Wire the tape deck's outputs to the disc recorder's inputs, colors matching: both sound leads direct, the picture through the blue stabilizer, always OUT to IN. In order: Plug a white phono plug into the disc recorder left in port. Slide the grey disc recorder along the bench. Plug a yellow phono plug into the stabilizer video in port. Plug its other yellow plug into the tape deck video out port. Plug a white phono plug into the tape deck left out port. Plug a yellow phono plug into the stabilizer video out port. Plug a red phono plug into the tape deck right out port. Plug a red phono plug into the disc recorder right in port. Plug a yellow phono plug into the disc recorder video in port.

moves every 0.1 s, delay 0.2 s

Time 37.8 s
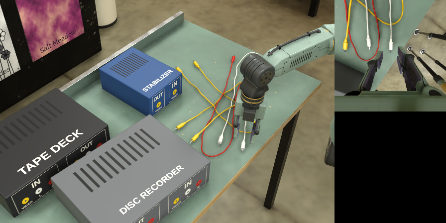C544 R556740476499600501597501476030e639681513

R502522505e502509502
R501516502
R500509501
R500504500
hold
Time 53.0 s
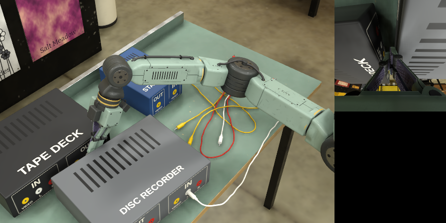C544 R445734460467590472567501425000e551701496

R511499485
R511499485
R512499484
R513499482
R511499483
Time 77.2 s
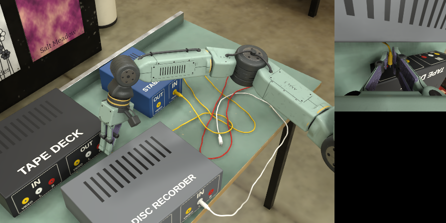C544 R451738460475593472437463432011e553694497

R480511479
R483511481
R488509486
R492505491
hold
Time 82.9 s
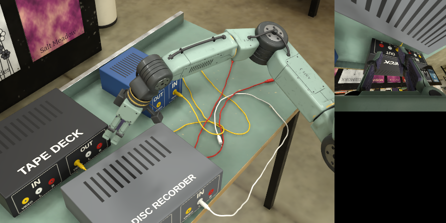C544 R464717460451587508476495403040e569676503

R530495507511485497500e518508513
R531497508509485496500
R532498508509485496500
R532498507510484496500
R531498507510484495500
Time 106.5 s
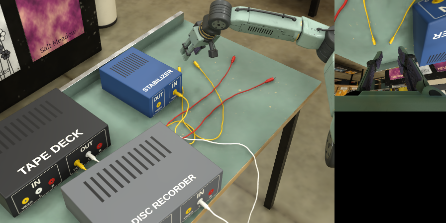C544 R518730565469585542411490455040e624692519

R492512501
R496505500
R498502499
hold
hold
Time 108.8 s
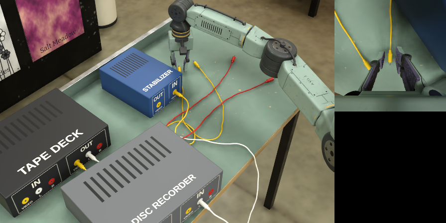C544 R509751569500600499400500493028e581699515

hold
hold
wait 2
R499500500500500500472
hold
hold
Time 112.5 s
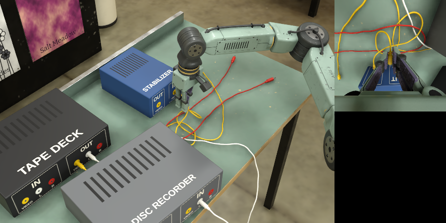C544 R508739505497600502432500427010e599689518

R489512505
R496504504
R499501501500500500500
hold
R500500500
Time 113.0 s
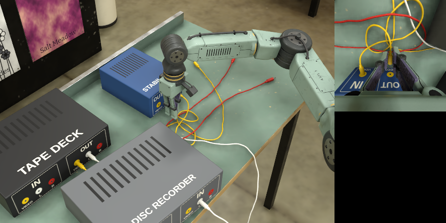C544 R503744507500600500434500425010e592692517

hold
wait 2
R495500504
R490500508
R489500510e490498497
R490500509e492497497
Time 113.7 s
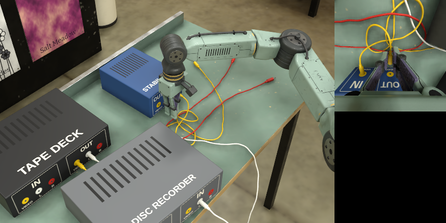C544 R501744508500600500434500425010e590693517

R491499507
R492500506
R492500506
R492500507
R493500507
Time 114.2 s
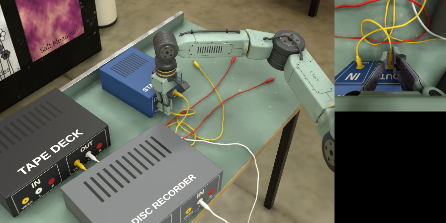C544 R496744512501600500434500425010e585692515

R492500507
hold
R495500505
hold
hold
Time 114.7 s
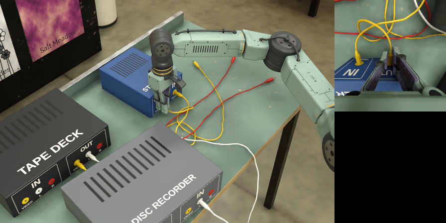C544 R495744513502600499434500424010e583693515

R499500502
R501500500
R502500499
hold
hold
R501499500500500500529
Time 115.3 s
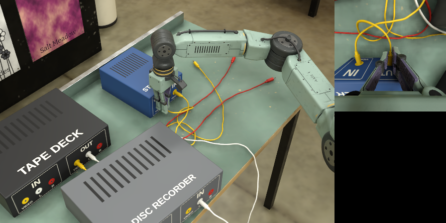C544 R495744513500600500434500425010e585693515

hold
hold
hold
hold
hold
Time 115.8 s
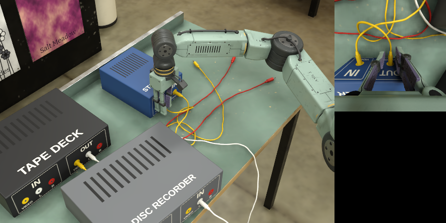C544 R495744513500600500434500425035e585693515

hold
hold
R502491498
R505482498501499501500e506488500
R512478500504496505500
R519481503506492508500
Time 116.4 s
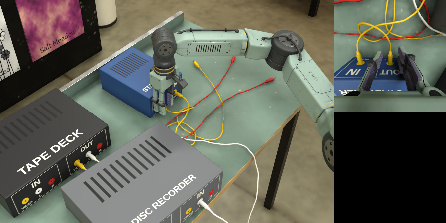C544 R496740512499600501435500424040e586690515

R521487505508489510500
R521494507510487509500
R520498507510487508500
R520498508511486507500e538499503
R519498509512487506500
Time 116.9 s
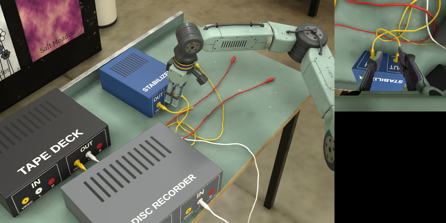C544 R507734515481597515451504413040e607688519

R519498509512487505500
R520498510513487505500
R520498512513487503500
R521498513511487499500
R522499515510486495500e527495495
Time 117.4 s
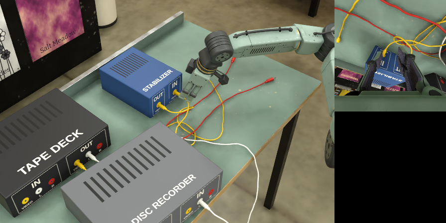C544 R517733520467589531473522406040e626689519

R523499516509485493500e524494494
R524500517509485492500e523494493
R523500517508485491500
R522500518507485491500
R522499519507485491500
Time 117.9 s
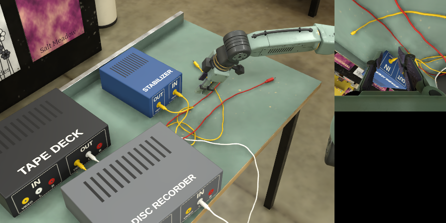C544 R530733528468587537503540408040e639687515

R521500519507486491500
R521500519507486490500
R521500519507486490500e515494493
R521500520507485490500e515493492
R520500520507485490500e514496493
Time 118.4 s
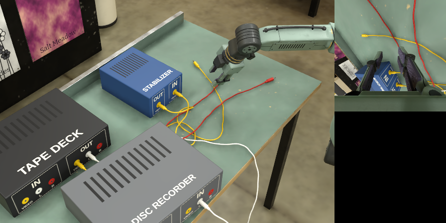C544 R542733539473588540535548419040e648686512

R520501520507485490500e513498493
R519501520506486490500e511497494
R518501521506486489500e508496495
R518501522507486489500e507495495
R516501522507486489500e507495495
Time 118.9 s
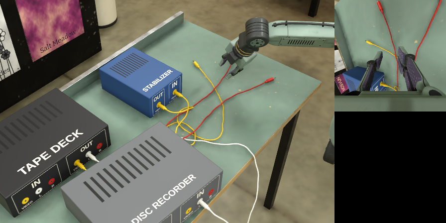C544 R552733550478587544564546439040e655684508

R516501524507486489500
R514502525506486490500
R513503526505486490500
R513503527504487491500
R512502526504489493500e502501499
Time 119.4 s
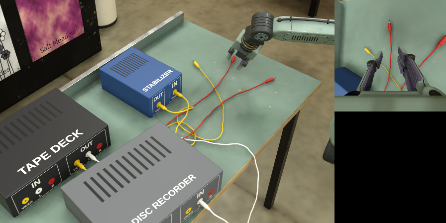C544 R561734563483586548586537464040e657683506

R510502520503494496500e502500499
R506502512e501502500
Re500501500
R500500502500500500500
R500499500
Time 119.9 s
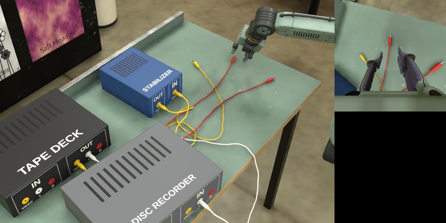C544 R565735572484585550591532474040e658684506

hold
hold
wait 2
R500500500499507504488
R500500500497516509500
R500500500495525515500
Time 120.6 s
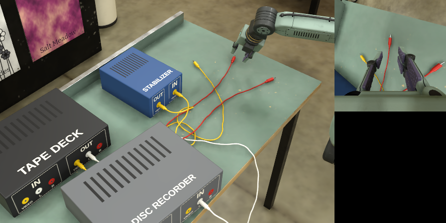C544 R565735572484585550589534470039e658684506

R500500500493533519500e500507502
R500501500492539522500
R499500500492544526500e499511503
R500500500491547527500
R501500500491547527500e499513503
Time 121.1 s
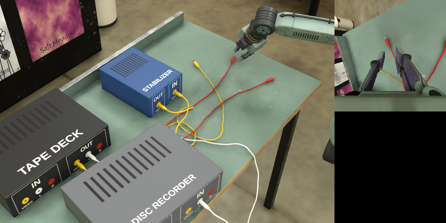C544 R565735572484585550537552423028e658689507

R500500500491546527500
R499500500491546527500e499514503
R500501500491546526500
R500500500491547527500
R500501500491548527500e497516503
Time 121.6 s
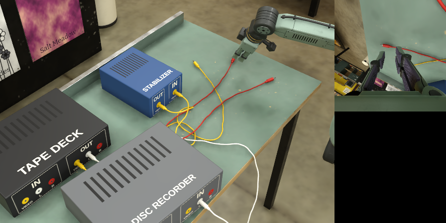C544 R565735572484585549441532426028e658697509

R500500500491547526500
R500500500492543525500
R500500500493539523500e498515502
R500501500494531518500
R499500500495524513500
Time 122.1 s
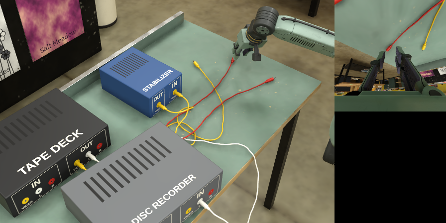C544 R565735572484585550401485495028e656706510

R499503503494514507500
R498505506492506501500
R497509510489503497500
R496511512486503496500e475492511
R495512514483503496500e470492512
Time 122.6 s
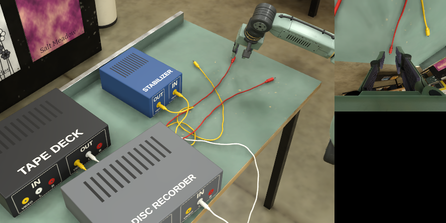C544 R564737574487590541405476522028e651708513

R495512515482503496500
R495514515482504495500
R495514514483504495500
R496517512486503495500
R497519510490503496500
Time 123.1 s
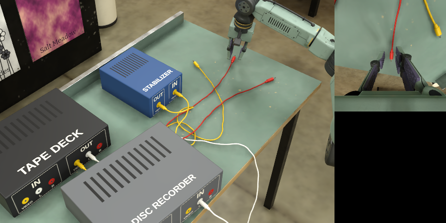C544 R562745582496599510406493534028e631705519

R498517506495502498500
R500512501
R501506500
hold
hold
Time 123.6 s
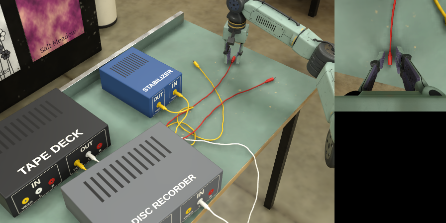C544 R561752585500600499407500537028e622707521

hold
R500500500
hold
hold
R500500500500500500472
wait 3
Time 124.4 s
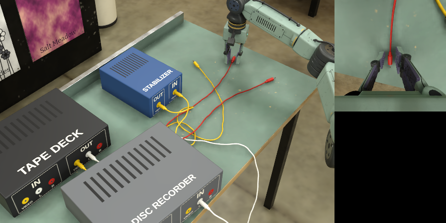C544 R561752585500600500407500536021e622707521

hold
hold
hold
hold
hold
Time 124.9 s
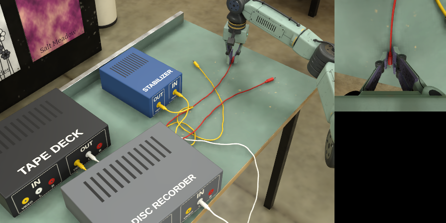C544 R561752585500600500407500536011e622707521

hold
R500490500
R500479497501499500500e502486500
R498470485504497501500
R496466473507495503500
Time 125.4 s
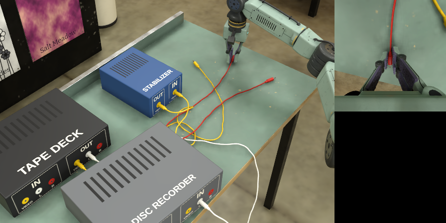C544 R561748584500600501407500536010e623704521

R494467465510492504500
R491471461512490504500e534495492
R487477459513489505500e527495493
R482481458513488505500
R477486456513488506500
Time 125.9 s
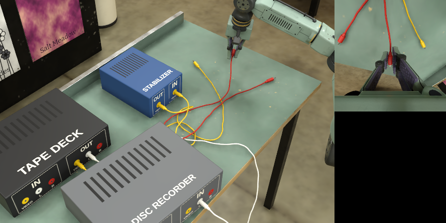C544 R556732566492597521403487520010e639701517

R474491457512488506500e507503498
R471495456510487505500e500500500
R469497454507487503500e491500503
R468498454503487502500e484500505
R467498454500487500500e477498507
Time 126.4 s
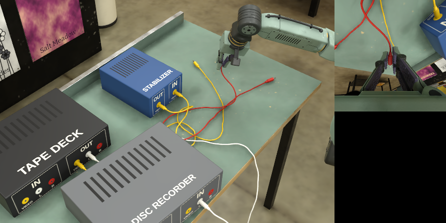C544 R542727542477590538403477493010e641702517

R465498454499486500500e472496507
R464499457500486500500e469496506
R461500460500487500500e463495505
R457500463499487500500e457496504
R455502467497486499500e458499503
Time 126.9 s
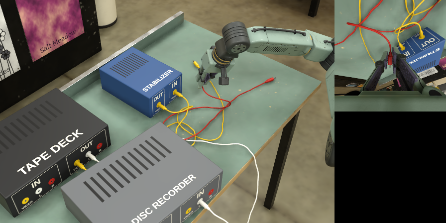C544 R522726518468589531408478469010e625699520

R454504470493485499500e456502500
R455504471490486499500e456506498
R456503472488486498500e456507496
R457504471488486498500e457509494
R458507470488486498500e456509491
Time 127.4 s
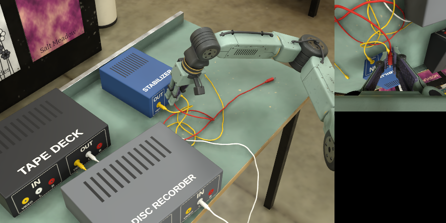C544 R498727502466593509417475450010e601700520

R461508469489486498500e459509489
R462508467490486498500e458510486
R464510467491487499500e461510485
R467512468492489499500e463510484
R470514470494492499500e468507484
